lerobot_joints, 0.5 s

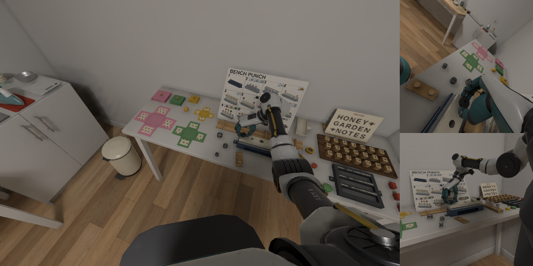R joints 37 23 63 55 -91 -73, 540 -325 883, 0 0 -100, 39 92 0, 22, tips 15 26 124, 24 64 126, 6 63 126, -10 40 66, -21 40 59. Torso joints 419. Base. Camera 71 -17 1517, 63 -11 -77, -17 -99 0
{"j1.pos": 37.0, "j2.pos": 22.9, "j3.pos": 62.8, "j4.pos": 54.5, "j5.pos": -91.3, "j6.pos": -73.3, "grip.pos": 23, "thumb_x.pos": 14.9, "thumb_y.pos": 26.2, "thumb_z.pos": 124.3, "index_x.pos": 23.6, "index_y.pos": 63.7, "index_z.pos": 125.8, "middle_x.pos": 6.4, "middle_y.pos": 63.2, "middle_z.pos": 125.8, "ring_x.pos": -9.8, "ring_y.pos": 40.1, "ring_z.pos": 65.9, "little_x.pos": -21.1, "little_y.pos": 39.5, "little_z.pos": 59.3, "t1.pos": 418.8, "forward.pos": 0.0, "left.pos": 0.0, "turn_left.pos": 0.0}

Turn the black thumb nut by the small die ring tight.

{"j1.pos": 19.1, "j2.pos": 18.2, "j3.pos": 88.6, "j4.pos": 25.4, "j5.pos": -71.2, "j6.pos": -11.9, "grip.pos": 4, "thumb_x.pos": 18.9, "thumb_y.pos": 58.0, "thumb_z.pos": 113.3, "index_x.pos": 21.7, "index_y.pos": 46.5, "index_z.pos": 119.7, "middle_x.pos": 5.9, "middle_y.pos": 46.8, "middle_z.pos": 118.2, "ring_x.pos": -9.7, "ring_y.pos": 40.1, "ring_z.pos": 60.8, "little_x.pos": -20.4, "little_y.pos": 39.5, "little_z.pos": 54.8, "t1.pos": 418.8, "forward.pos": 0.0, "left.pos": 0.0, "turn_left.pos": 0.0}
